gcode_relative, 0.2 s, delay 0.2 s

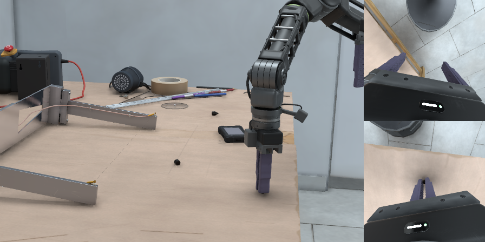R 605 -148 18, 0 0 -100, 43 90 0, 9. L 417 12 262, 0 0 -100, 0 100 0, 110. Camera 1532 817 518, -56 -79 -25, -81 58 1

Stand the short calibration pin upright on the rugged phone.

T1 G91 G1 X-6.3 Y-9.5 Z27.1 A0.0 B0.0 C0.0 S0.4
